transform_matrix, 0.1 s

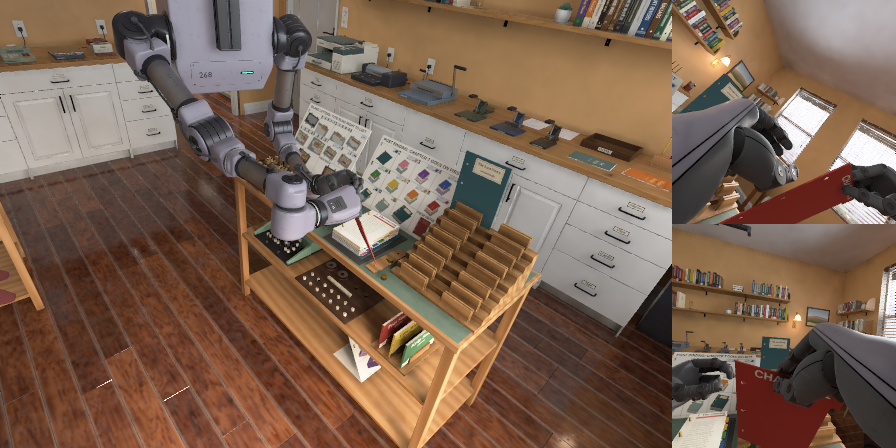R 556 149 350, -44 67 -60, 29 74 60, 0, tips 15 41 123, 21 52 126, 5 51 125, -12 43 55, -28 40 51. L 448 220 320, 98 -19 9, -13 -90 -41, 21, tips 15 -29 124, 22 -64 125, 5 -65 125, -11 -40 66, -27 -38 59. Base. Camera 1247 -357 867, -68 46 -56, 51 86 8
right matrix: -0.848 0.294 -0.441 0.556 -0.089 0.741 0.665 0.149 0.523 0.603 -0.602 0.350; gripper: 0.000; thumb: 0.015 0.041 0.123; index: 0.021 0.052 0.126; middle: 0.005 0.051 0.125; ring: -0.012 0.043 0.055; little: -0.028 0.040 0.051
left matrix: -0.161 -0.135 0.978 0.448 -0.389 -0.902 -0.188 0.220 0.907 -0.411 0.093 0.320; gripper: 0.021; thumb: 0.015 -0.029 0.124; index: 0.022 -0.064 0.125; middle: 0.005 -0.065 0.125; ring: -0.011 -0.040 0.066; little: -0.027 -0.038 0.059
base: 0.000 0.000 0.000

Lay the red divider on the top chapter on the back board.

right matrix: -0.848 0.294 -0.441 0.556 -0.089 0.741 0.666 0.148 0.523 0.604 -0.602 0.351; thumb: 0.019 0.067 0.110; index: 0.020 0.036 0.119; middle: 0.005 0.043 0.121; little: -0.028 0.041 0.051
left matrix: -0.085 -0.166 0.982 0.455 -0.534 -0.824 -0.186 0.209 0.841 -0.541 -0.019 0.314; thumb: 0.015 -0.029 0.125; index: 0.022 -0.065 0.126
